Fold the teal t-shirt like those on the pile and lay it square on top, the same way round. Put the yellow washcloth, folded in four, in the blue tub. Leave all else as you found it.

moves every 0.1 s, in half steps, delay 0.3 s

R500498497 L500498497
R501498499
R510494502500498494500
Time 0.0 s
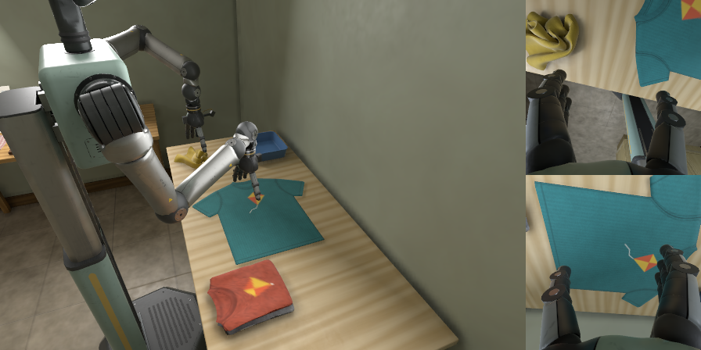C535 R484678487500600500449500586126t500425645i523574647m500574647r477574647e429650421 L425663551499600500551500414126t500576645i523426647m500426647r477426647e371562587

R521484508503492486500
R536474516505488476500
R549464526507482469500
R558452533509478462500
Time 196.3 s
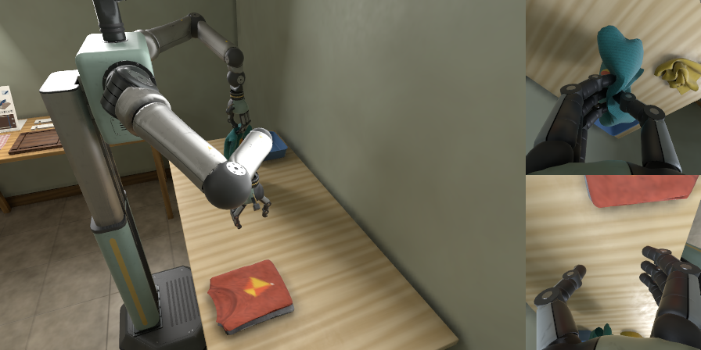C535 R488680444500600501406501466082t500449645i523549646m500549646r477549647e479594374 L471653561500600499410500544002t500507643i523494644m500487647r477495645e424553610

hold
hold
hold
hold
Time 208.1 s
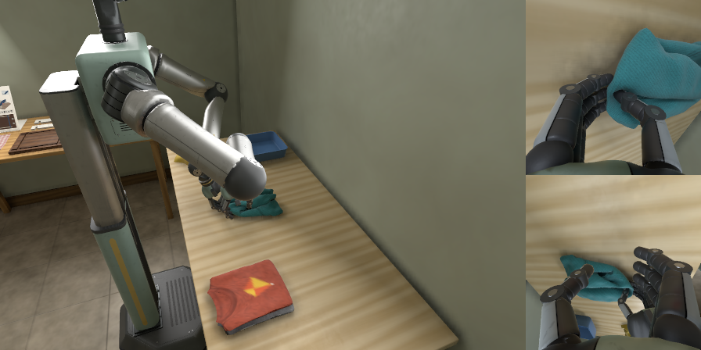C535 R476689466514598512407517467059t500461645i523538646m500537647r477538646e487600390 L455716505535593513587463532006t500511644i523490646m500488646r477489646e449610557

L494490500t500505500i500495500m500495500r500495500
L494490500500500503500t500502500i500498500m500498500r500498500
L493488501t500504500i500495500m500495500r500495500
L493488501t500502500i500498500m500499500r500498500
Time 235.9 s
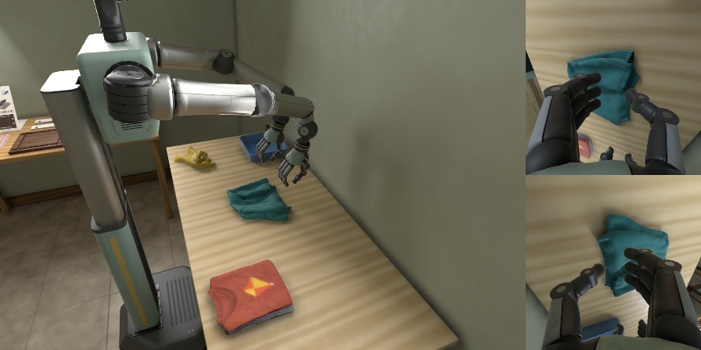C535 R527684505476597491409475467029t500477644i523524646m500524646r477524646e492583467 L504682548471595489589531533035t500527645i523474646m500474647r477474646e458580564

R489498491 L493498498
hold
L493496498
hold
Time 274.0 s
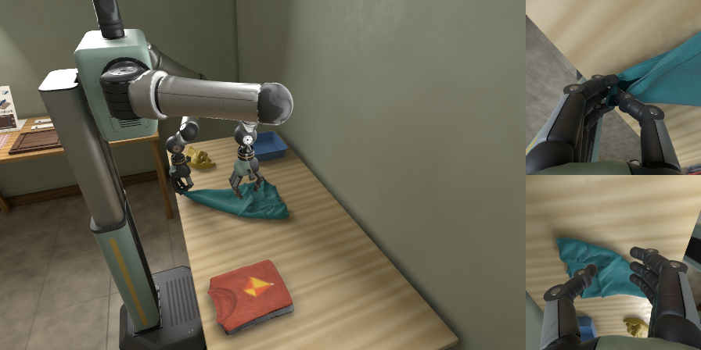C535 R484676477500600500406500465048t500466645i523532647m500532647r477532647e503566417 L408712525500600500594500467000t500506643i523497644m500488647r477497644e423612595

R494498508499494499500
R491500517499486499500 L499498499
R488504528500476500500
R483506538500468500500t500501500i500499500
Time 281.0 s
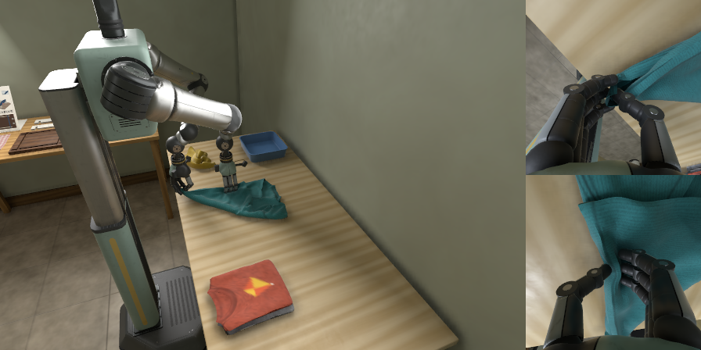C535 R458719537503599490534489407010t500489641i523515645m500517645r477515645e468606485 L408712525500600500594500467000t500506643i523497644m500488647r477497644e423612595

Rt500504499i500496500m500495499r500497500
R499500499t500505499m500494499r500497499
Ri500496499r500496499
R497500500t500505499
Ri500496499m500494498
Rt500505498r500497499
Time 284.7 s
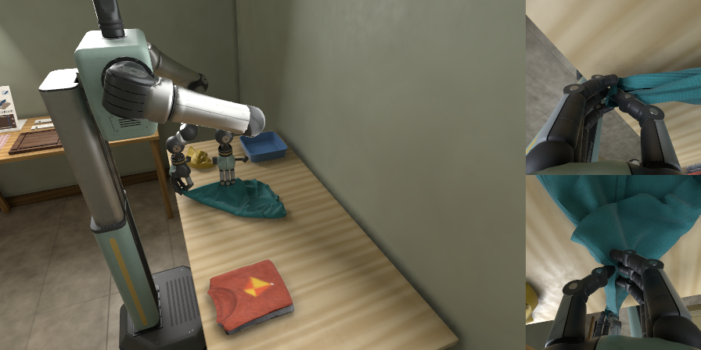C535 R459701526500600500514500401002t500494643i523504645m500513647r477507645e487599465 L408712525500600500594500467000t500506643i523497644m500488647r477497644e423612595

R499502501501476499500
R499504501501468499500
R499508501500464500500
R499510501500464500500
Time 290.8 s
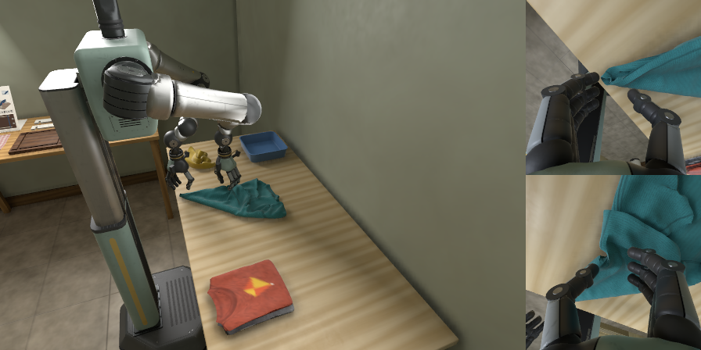C535 R458705530500600500583500444042t500469645i523529647m500529647r477529647e485593473 L408704526500600500595500468041t500531645i523471646m500471646r477471646e424609596

R519466474500532500500t500499500i500501500m500501500r500501500 L526466525500484500500
R519470474500534500500 L530478524500486500500
R521472475500534500500 L533486521501486499500t500501500i500499500m500499500r500499500
R522478477499534501500 L537490520501488499500
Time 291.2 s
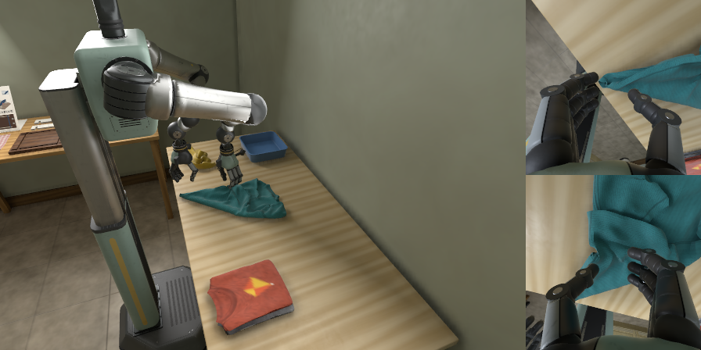C535 R462698525500600500569500427042t500469645i523529647m500529647r477529647e490590466 L412697532500600500597500478043t500531645i523470646m500470646r477470646e423601602

R522482477499534501500 L540492520500488500500e498470515
R521488475500532500500 L545494519500488500500
R524492475500532500500 L546494517500488500500t500501500
R524496475500534500500 L547494516500488500500
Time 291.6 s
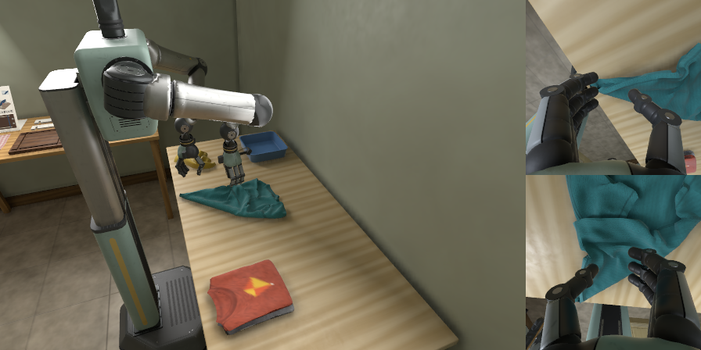C535 R466693520500600500548500412044t500468645i523530647m500530647r477530647e494589459 L420694537501600500599499488044t500532645i523469646m500470646r477470646e421595606

R526500476500534500500 L549494517500488500500
R529500476500532500500 L550496516500490500500
R532498476500532500500t500499500i500501500m500501500r500501500 L552496515500490500500i500499500m500499500r500499500
R535498476500534500500 L552496515501488499500
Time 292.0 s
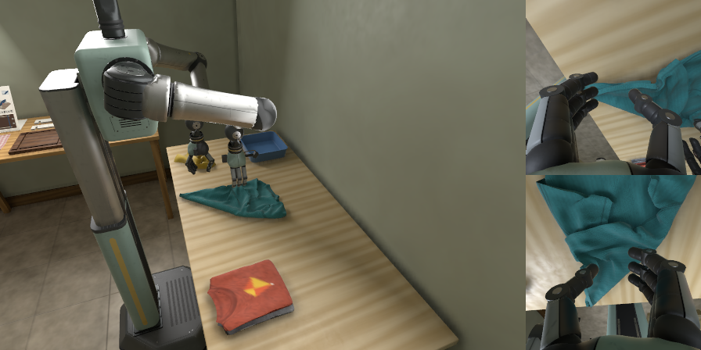C535 R472692515500600500524500403044t500468645i523530647m500530647r477530647e496589453 L430693541500600500600500497045t500532645i523469646m500469646r477469646e421591608

R538500476500534500500 L550496513501488499500
R536498477500534500500 L550498513500488500500
R536498480500532500500t500499500i500501500m500501500r500501500 L550498513500488500500t500501500
R535498482500532500500 L550498513500490500500
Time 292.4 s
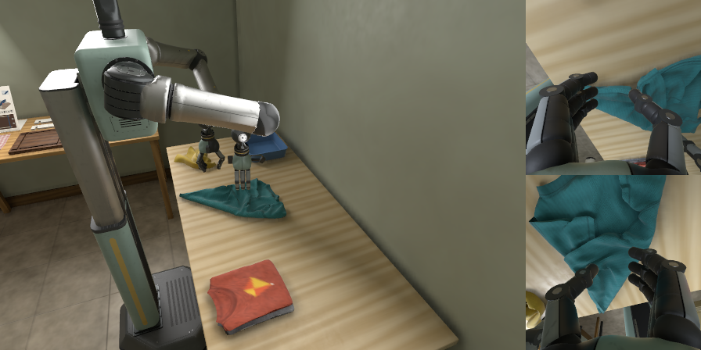C535 R479692511500600500500500400045t500468645i523530647m500531647r477531647e498590446 L442692545500600500600500505046t500533645i523469646m500469646r477469646e422589608

R535500484500534500500 L548498513500490500500e517486492
R534500487500534500500 L548498510500490500500e520488489
R533498491500534500500 L549498509500492503500m500499500r500499500
R530498494500532500500 L548500508500494503500
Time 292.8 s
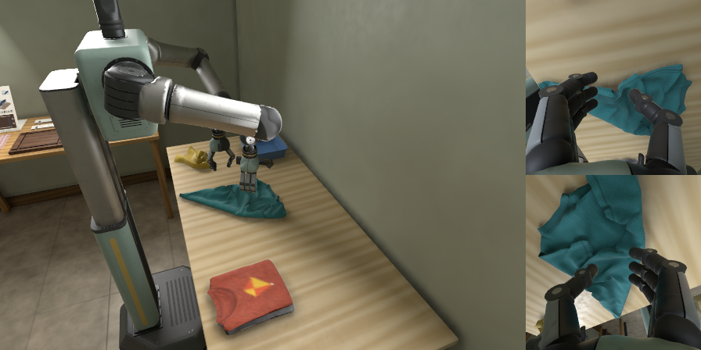C535 R487692507499600500475500403046t500467645i523531647m500531647r477531647e499590440 L453692548500600500599500514046t500533645i523469646m500469646r477469646e425587607

R528498498500532500500 L549498506500494500500
R527500500497534500500 L548500505500492500500
R525500501499534501500t500499500i500501500m500501500r500501500 L549500503500492503500t500501500i500499500
R525500504499532501500 L551502502500494503500
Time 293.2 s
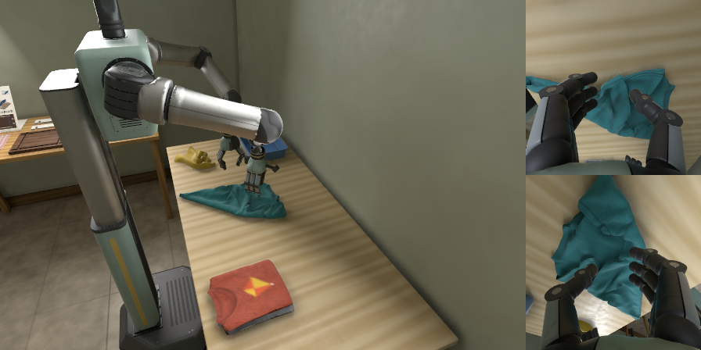C535 R495692505499600500451499413046t500467645i523531647m500531647r477531647e499591438 L464692550498600499598502519047t500533645i523469646m500468646r477468646e429586604

R527502502497532503500 L551502502500494503500
R527502505497534503500 L550502501499492501500
R525502507499534501500t500499500i500501500m500501500r500501500 L551500499500492500500m500499500r500499500
R527504508499532501500 L551502499501494501500
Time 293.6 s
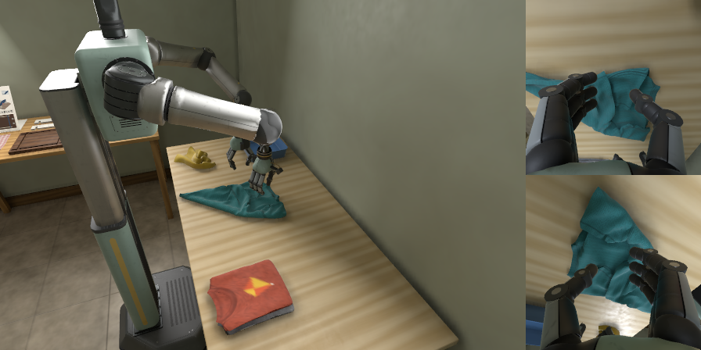C535 R501692506498600499431497427047t500467645i523532647m500532647r477532647e498592440 L475693551496600499597504525048t500534645i523468646m500468646r477468646e435586599

R527504508499532501500 L551502496500494503500
R525502509499530501500 L548504496499492501500
R521502508499528501500 L541502497500494500500
R514502506499522501500 L530502497500496500500
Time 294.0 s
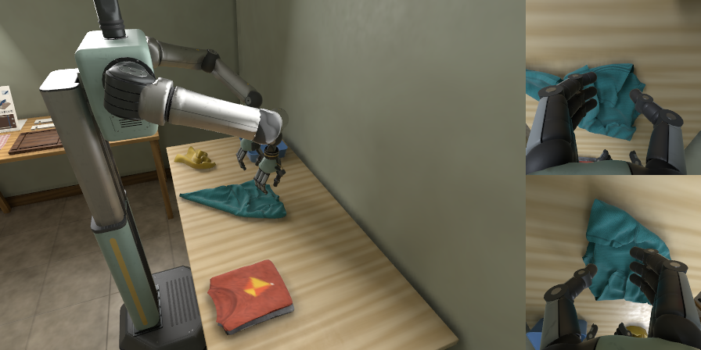C535 R507694508495600498415495447049t500466645i523532647m500533647r477533647e497593444 L486694552494600498595506530048t500534645i523468646m500467646r477467646e441587592

R510500505499514501500 L521500497500496500500
R504500502500508500500 L509500498
L501498499
hold
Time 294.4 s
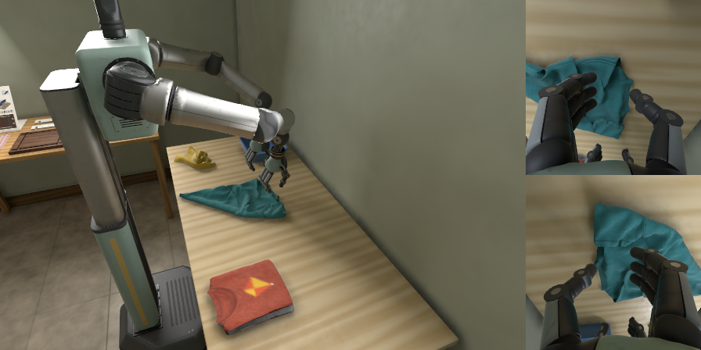C535 R512694510493600497407493464049t500466645i523533647m500533647r477533647e496594448 L495695551493600497594507534049t500534645i523468646m500467646r477467646e445588586

hold
hold
hold
L499498501
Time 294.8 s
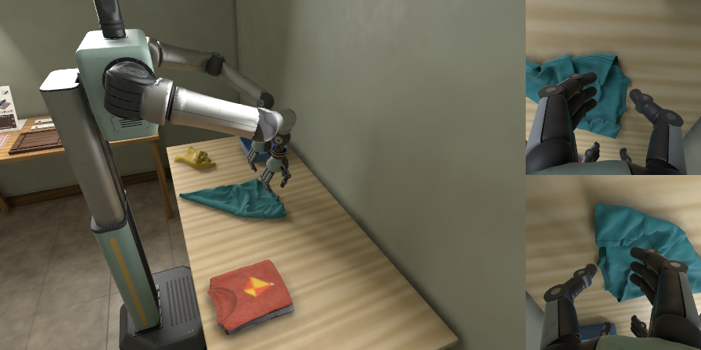C535 R512695510493600498406493466049t500466645i523533647m500533647r477533647e496594448 L496695551494600497594507534049t500534645i523468646m500467646r477467646e445588586

L497498503
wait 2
L499498499
hold
R497502503 L500502497
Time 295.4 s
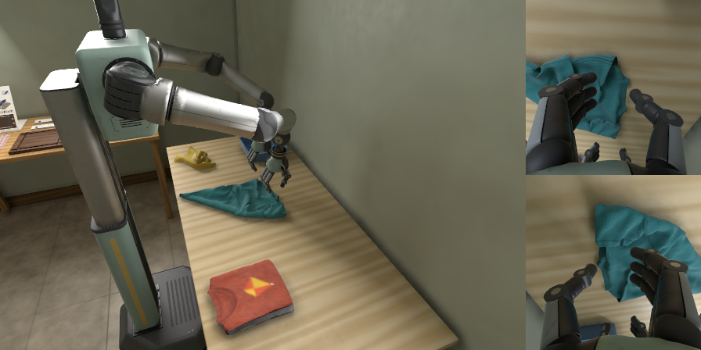C535 R512695510493600498406493466049t500466645i523533647m500533647r477533647e496594448 L496695551494600497594507534049t500534645i523468646m500467646r477467646e445588586

R498508510 L503510497
R498518515503498500500i500499500m500499500r500499500 L507520496499500499500
R498526521504500502500 L513528496
R498532524504500502500t500502500 L512534495496500498500
R499534523t500501500i500499500m500499500r500499500 L512536495
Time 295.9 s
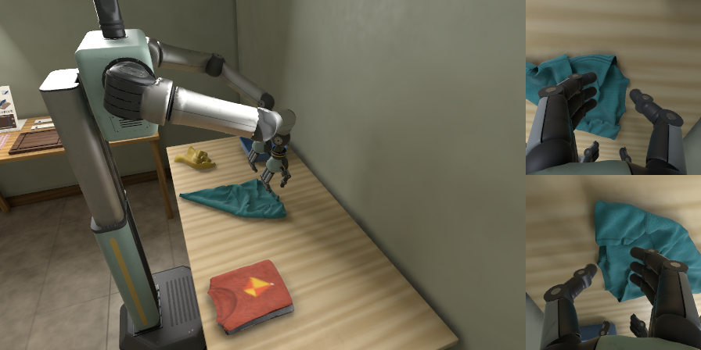C535 R512697512493600498406493465049t500466645i523533647m500533647r477533647e495595450 L497697551494600497594507534049t500534645i523468646m500467646r477467646e446589585

R498534515503500500500t500502500 L507536496496500498500
R497534511504500502500t500505499i500497500m500497500r500497500 L503536497
R497536503t500501500i500499500m500499500r500499500 L501534499499500499500
R497538500 L500536497
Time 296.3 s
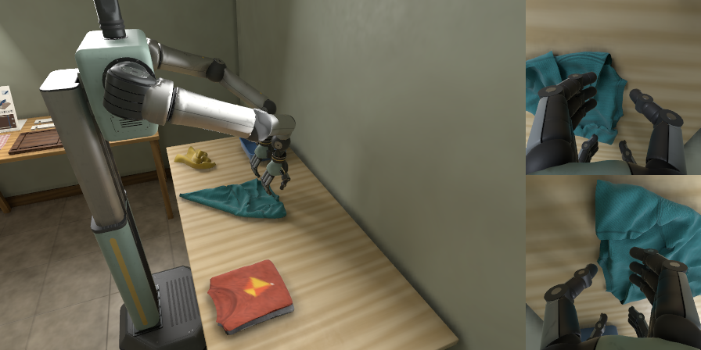C535 R512705517492600501407493465047t500467645i523532647m500532647r477532647e491599457 L500705550494600494594507534049t500534645i523468646m500467646r477467646e447594580

R497536497501500499500 L497534500
R497534497 L496532498
R497528497 L497526500
R497520500 L499520499
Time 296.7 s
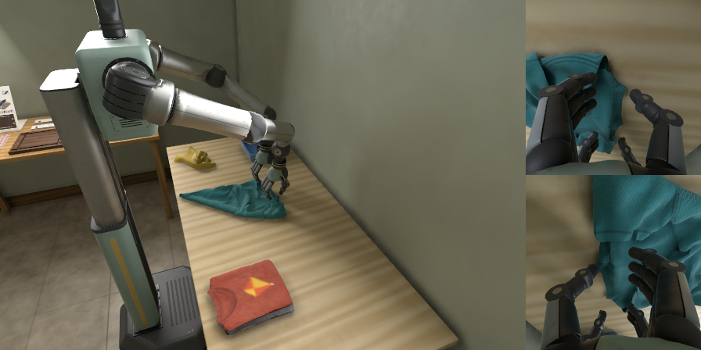C535 R512713518491600502407492465044t500468645i523530647m500530647r477530647e487603461 L500713550495600493594507534049t500534645i523468646m500467646r477467646e447599576

R497512497 L497512497
hold
hold
hold
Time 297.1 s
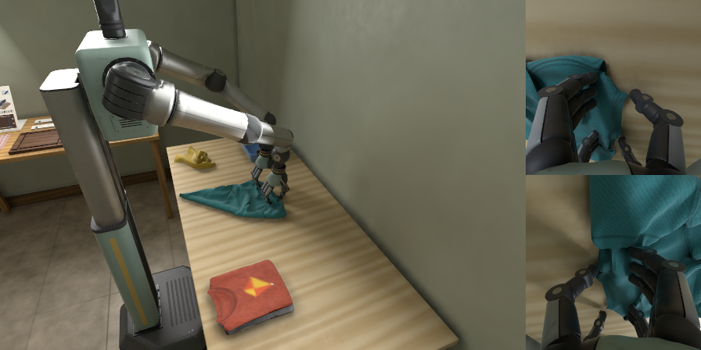C535 R512718518491600502407493465044t500468645i523530647m500530647r477530647e484606465 L500718550495600493594507534049t500534645i523468646m500467646r477467646e447602572

hold
L497498500
R496496498 Li500500501
hold
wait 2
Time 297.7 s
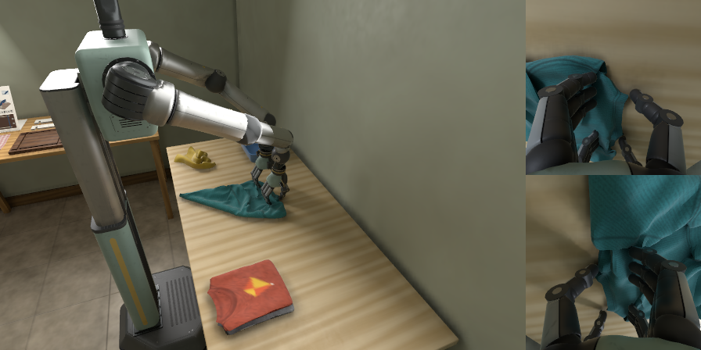C535 R512718518492600502407493465044t500468645i523530647m500530647r477530647e484606464 L500718550495600493594507534049t500534645i523468646m500467646r477467646e447602572

hold
R496498496 Li500499500
R496502496 L497502500
R496504498
R496504498 L497504497
R496504498
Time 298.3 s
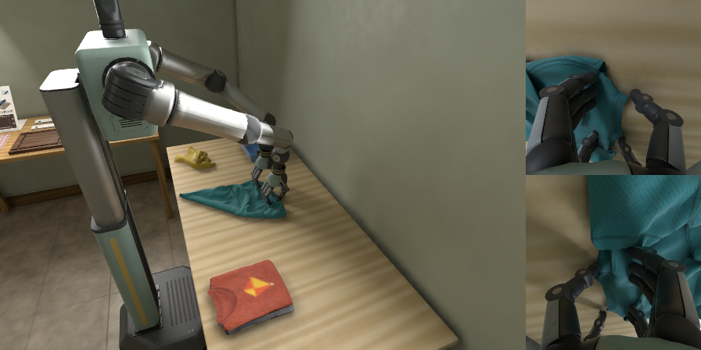C535 R512719518492600502407493465044t500468645i523530647m500530647r477530647e484606464 L500719550495600493594507534049t500534645i523468647m500467646r477467646e447602572

R494504497
hold
Rt500498500
hold
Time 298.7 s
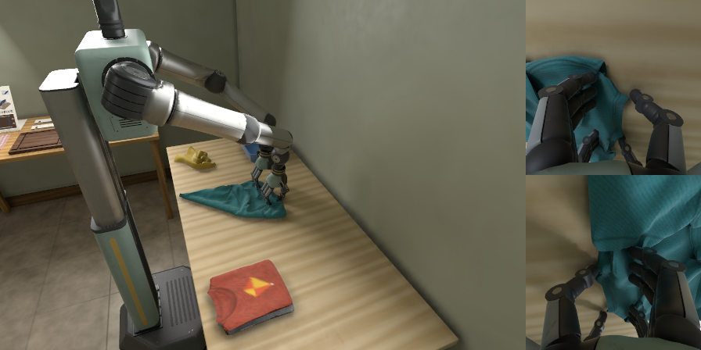C535 R512719518492600502406494465044t500469645i523530647m500530647r477530647e483606466 L500719550495600493594507534049t500534645i523468647m500467646r477467646e447602571

hold
Rt500500501i500499500r500499500
Rt500505499i500497499m500497499r500497499 Lt500496500i500502500m500502500r500502500
R493504495t500510498i500494499m500494499r500494499 L496504498t500491498i500504499m500504499r500504499
R493504495t500513497i500493499m500493499r500493499 Lt500499500i500501500m500501500r500501500
Ri500494499r500494499 Lt500498500i500501500m500501500r500501500
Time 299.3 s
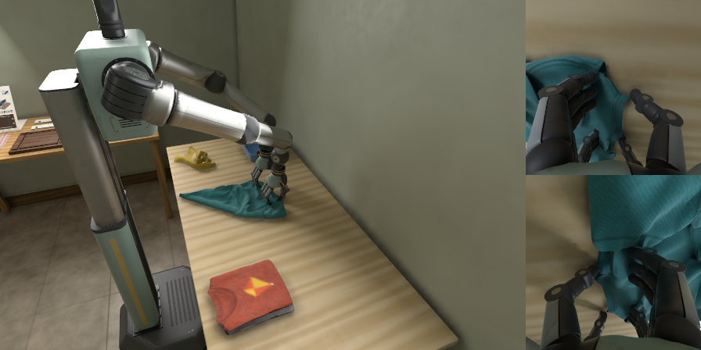C535 R512719518492600502406494465043t500469644i523530647m500530646r477530647e483606465 L500719550494600494594507534048t500534645i523468646m500467646r477467646e447602571

Rt500506500m500496500 Lt500503501i500501501
Rt500501501r500498500
R497502497t500498502i500498501 L499504499i500502501
Lt500503500i500502501
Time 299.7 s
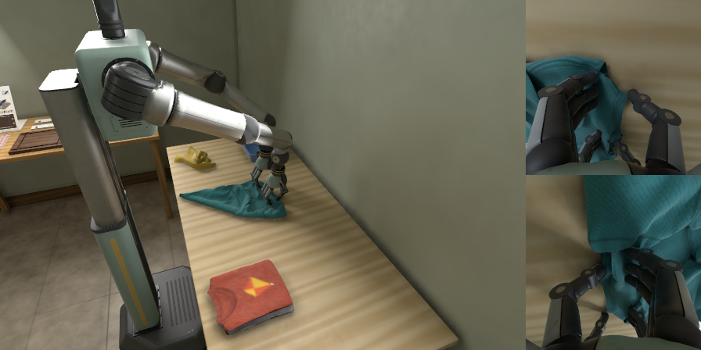C535 R512720518492600502406493465025t500481642i523524645m500524646r477523645e482607466 L500719550494600493594507534042t500530644i523469646m500469646r477469646e447602571

R497504497
Rt500497502m500500501 Li500502501
R497504497r500500501
Rt500496502 Lt500498500i500503500m500502500r500503500
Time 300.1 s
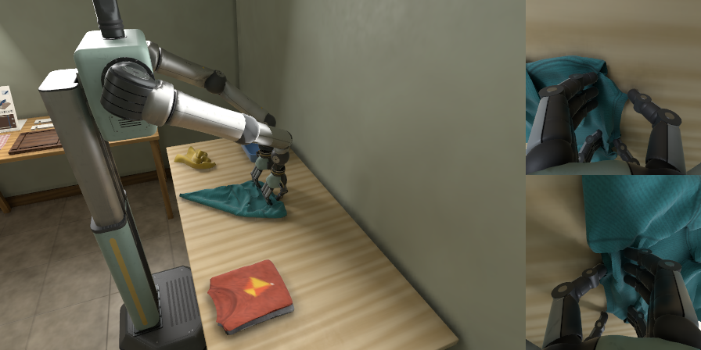C535 R512720518492600502407493465024t500481643i523523646m500522646r477522646e482607467 L500719550494600494594507534044t500532645i523469646m500470646r477469646e447602571

Rt500494501i500501500m500502500r500502500 Lt500497500i500502500m500501500r500501500
Rt500492501i500502500m500503500r500503500 Lt500492499i500504500m500503500r500503500
R497504497t500491501i500503500m500504500r500504500 Lt500487497i500507499m500506499r500505499
R497502497t500490502i500503501 Lt500487497i500508499m500507499r500506499
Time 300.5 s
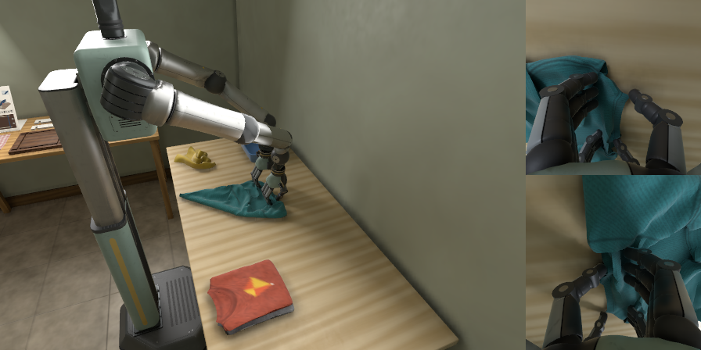C535 R512720518492600502407493465024t500481643i523523646m500523647r477523646e482606466 L500719550494600494594508534043t500532645i523469646m500471646r477471646e447602571

Rt500490502i500503501m500503500 Li500508499m500506499r500506499
Rt500493502i500500501m500499500r500498500 Lt500494499i500508500m500505500r500505500
R496504496t500499501r500499500 Lt500498500i500506500
Rt500506499i500497499m500495499r500496499 Lt500501501
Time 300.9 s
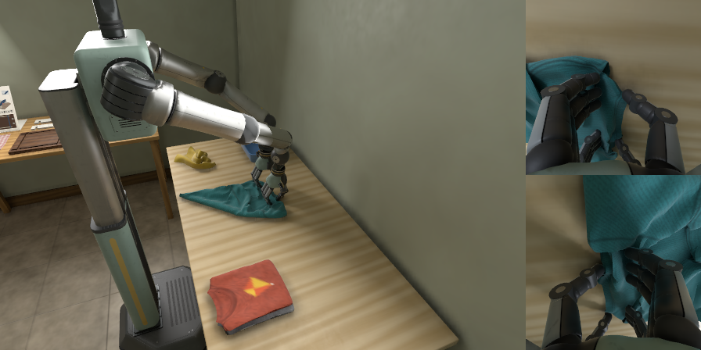C535 R512720518492600502407493465032t500476643i523525646m500526646r477526646e482606466 L500719550494600494594508534025t500519642i523474645m500477645r477476645e447602571

Rt500510498i500495499m500494499r500495499 Lt500502502i500503501
Rt500511498i500494499m500494499r500494499 Lt500503502i500502501m500500501r500500501
R493502495t500509498i500494499m500495499r500495499 L497504500t500504502i500501502m500498501r500499501
Rt500507498i500494499m500495499r500495499 Lt500502501i500498501m500499501
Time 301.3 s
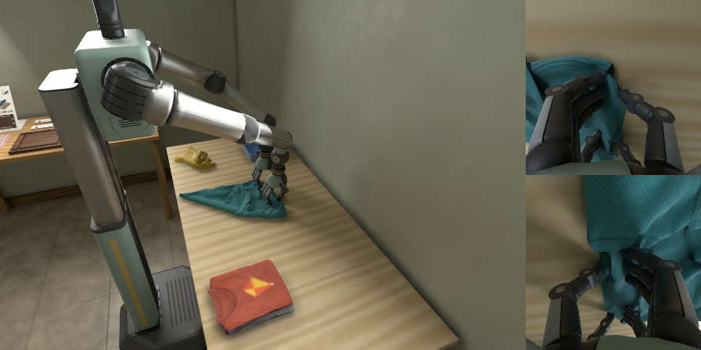C535 R512720518492600502406493465026t500479643i523523646m500523646r477523646e482606466 L500719550494600494594508534021t500518643i523478645m500480646r477479645e447602571

R497502497i500494499m500495499r500496499 Lt500497500i500501501m500502500r500501500
R497504497t500503500i500496500r500497500 L497504500t500493498i500502500m500504499r500503499
Rt500499502i500498501m500499501r500499501 Lt500495498i500502500m500503499
Rt500497502i500500501r500500501 Lt500498500r500502500
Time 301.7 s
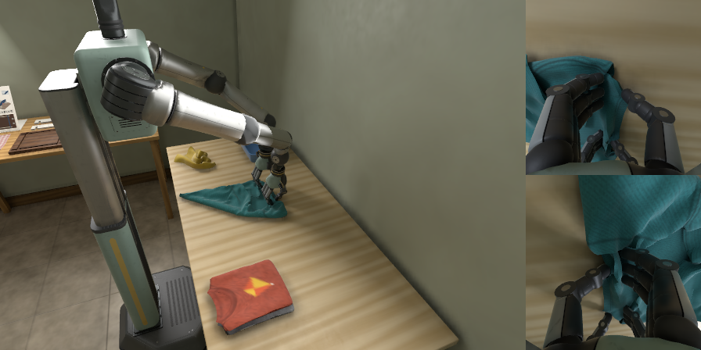C535 R511720518491600502407493465012t500488641i523518645m500517645r477517645e482607466 L500719550494600494594508534023t500521644i523477646m500479647r477479646e447602571

Rt500496502 Lt500501501
Ri500500501 Lt500498500i500502501m500501500r500501500
R496504498t500496502i500501502m500501501r500501501 L497504500499502499500t500493498i500504500m500504499r500504499
Rt500496502m500500501r500499501 Lt500491497i500506500m500505499r500505499
Rt500498501i500502501r500501500 Lt500492497m500505499r500505499
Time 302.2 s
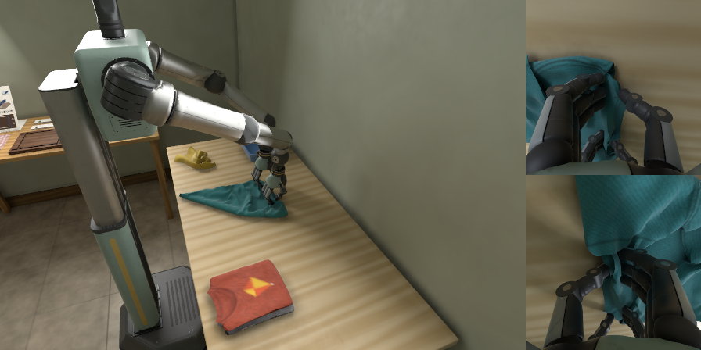C535 R511720518491600502407493465012t500487643i523517645m500516646r477517646e482607466 L500719549494600494594507534017t500517644i523479645m500482646r477481646e447602571

Rt500503499i500499500m500498499r500497499 Lt500494498i500506499m500504499r500504499
Rt500508497i500497499m500495498r500495498 Lt500497500i500504500m500502500
Rt500509497i500496499 Lt500497500i500504500m500503500r500503500
Rm500496499r500496499 L499504499t500497499i500504500r500503500
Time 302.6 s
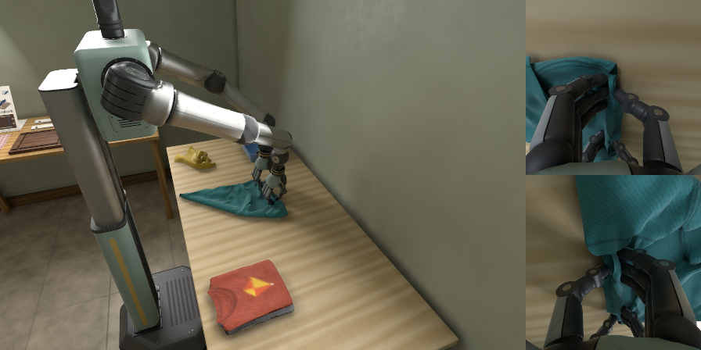C535 R511720518492600502407493465012t500486643i523517645m500516646r477517646e482607466 L500719550494600493594508534004t500509641i523483645m500487645r477486645e447602572

R497502497t500505498i500497500m500496499 Lt500496499i500504500m500504499r500503500
Rt500504499r500497500 Li500504500m500504499r500503499
R497504497t500504499i500497500m500495499 Lt500496499m500504499
L497504500t500496499m500505499r500503499
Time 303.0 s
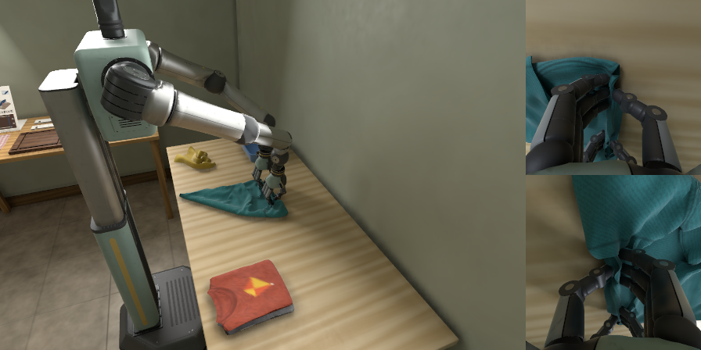C535 R511720518491600502407493465004t500492641i523514644m500514645r477512645e482607466 L500719550494600493594508534001t500507641i523486644m500488645r477489645e447602572

Rr500498499 Li500503501
Rt500505498i500497500m500494499r500498499
Lt500495498r500502500
Rr500498500 L499506499i500503500m500506498r500502500
R497504497
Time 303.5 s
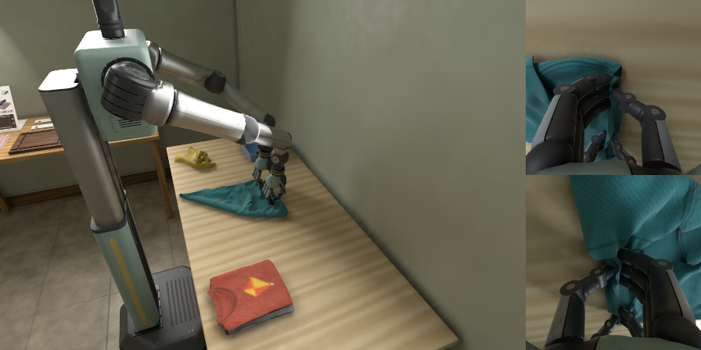C535 R511720518491600502407493465002t500493641i523512644m500513646r477511645e482607466 L499719549495600493594507534000t500506642i523488644m500488646r477491644e447602572

Lr500502499
Ri500498500r500498499 Lt500495498
hold
Lr500502500
hold
R494498497 L496498498
R493484495501500499500 L494484497500500497500
R492464494m500494498 L492466497499498496500i500502500r500502499
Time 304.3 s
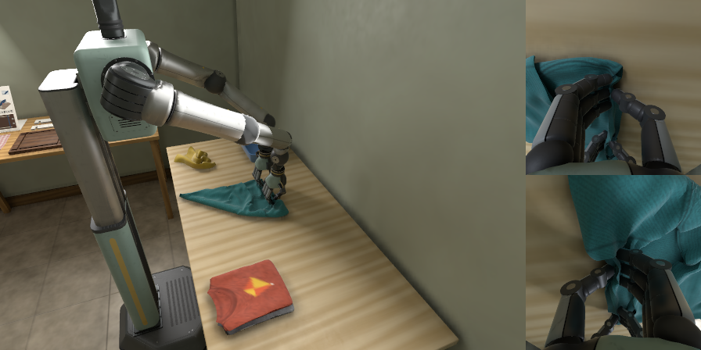C535 R511720518491600502407493465002t500494641i523511644m500513646r477509644e482607466 L499719549494600493594507534000t500506642i523489644m500488646r477492645e447602572

R488442492503500497500t500505498r500498500 L487444495499498496500t500494498m500507498
R483432491502500496500i500499500 L481434491499500496500
R479432489502500496500 L479434489502500496500i500501500
R478436491 L476436489i500502500m500508498r500502500
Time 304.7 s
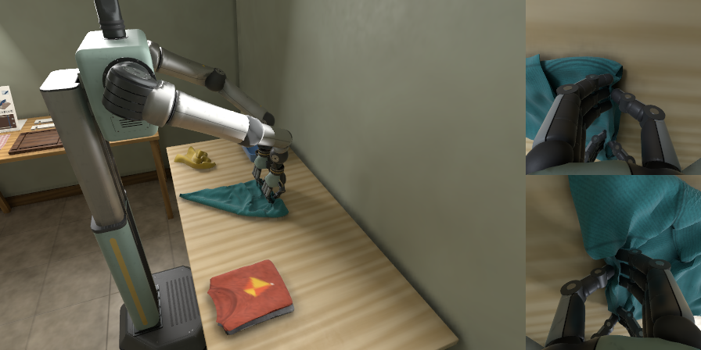C535 R510715518492600503406494465001t500494641i523510644m500513646r477509644e489604456 L499714549496600493594506534000t500505642i523491644m500488646r477493645e445598580

R478440488501500499500m500493498 L478438488500500497500
R476438486501500499500 L475440488500500497500
R472438485500500497500i500499500 L471440486500500497500t500494497m500509497r500502500
R471438486500500497500t500505498e519458480 L472440485t500493497i500501500
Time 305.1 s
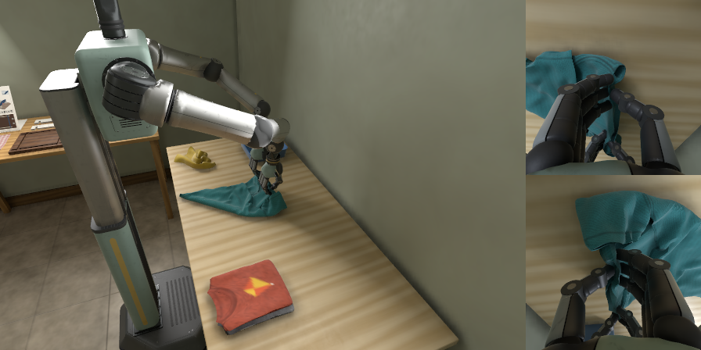C535 R506701516495600504406497465001t500494641i523510645m500513646r477509645e494598446 L494700547499600494594503534000t500505642i523492645m500488647r477494644e442591589

R469438485500500497500e523438487 L472438485501500499500
R472438485e522432488 L471438483501500499500
R474440483501500499500t500506498i500498499r500498499e517438489 L474440483500500497500i500501500m500510497r500502499
R474440483e515440486 L474440483500500497500e500460511
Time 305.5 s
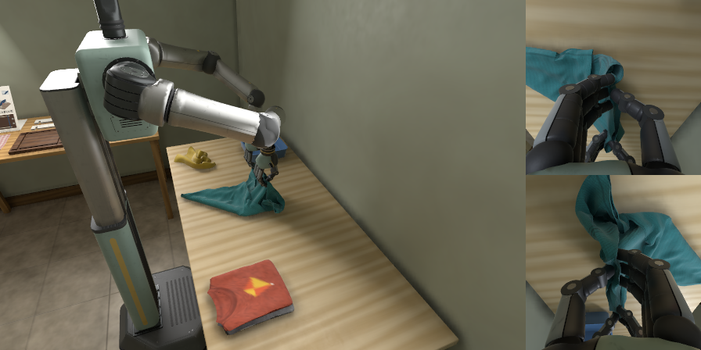C535 R501688513498600505406500465001t500494642i523510645m500512646r477509645e499589440 L489687545502600494594501535000t500505642i523493645m500488647r477495645e439585595

R471440483501500499500e512440489 L472440482t500493497e507446507
R471438480500500497500m500492498e510440490 L471440480501500499500i500501500e507442505
R471438480r500498500e506440492 L471440480e507442502
R471438480501500499500e506434492 L471438480501500499500e507440499
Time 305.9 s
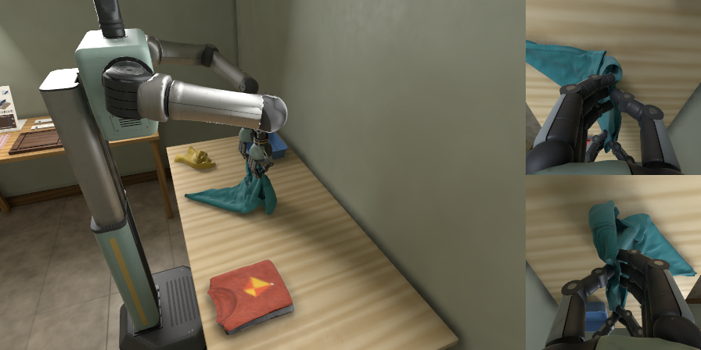C535 R495675510499600506406501465001t500494642i523509644m500513646r477508645e502576437 L484674541504600495594498535000t500505643i523493645m500488647r477496644e438577599

R472440482t500506497i500498500 L472438482t500492496i500501499
R474440481499500499500t500507497r500497499e500444492 L472440482499500499500e499442499
R475438482499500499500e496430496 L477440484500500497500e502430493
R478438485500500497500m500492497e493430493 L478438485e499434496
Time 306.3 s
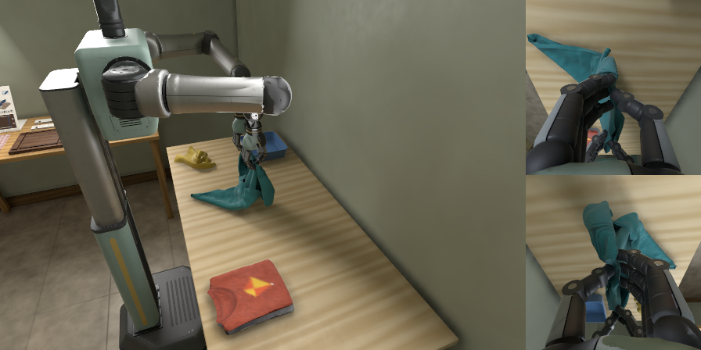C535 R489662506502600507406504465001t500494642i523509644m500513647r477508645e503563434 L478661538506600496594496535000t500505643i523494645m500488647r477496644e439565599

R479438486m500491497e492440488 L479438486501500499500e497444494
R482436487501500499500e488434490 L482436487501500499500e492434494
R483436488502500496500i500498499e486436488 L483436488500500497500e490436490
R484434485e486448485 L485436487502500496500e488446492
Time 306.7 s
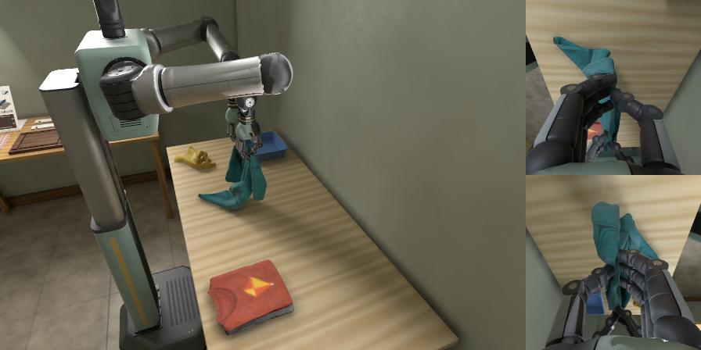C535 R485649502503600507406505465001t500494642i523508645m500513647r477507645e502548432 L473648534508600496594494535000t500505643i523495644m500488647r477496644e438550598

R485434487500500497500e485452481 L485436487e486442488
R488434487502500496500e478438482 L486436485501500499500e484436485
R488434487502500496500e475436482 L488434487502500496500e482444489
R488434487502500496500e477448478 L488434487502500496500e482456492
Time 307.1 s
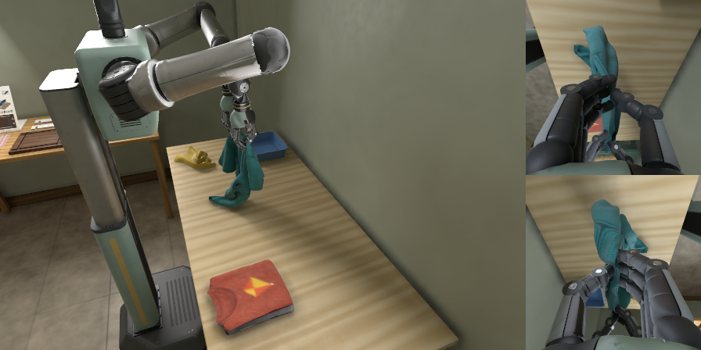C535 R482635500506600508406508466001t500494642i523508644m500513647r477507645e499536428 L470635532510599497593491535000t500505643i523495644m500488647r477496644e435537596

R489434488 L491432487502500496500
R490436490500500497500 L492436488e479458489
R493440490500502497500 L493442490501500499500e475448485
R495450491500500497500 L495452491501500499500e475452485
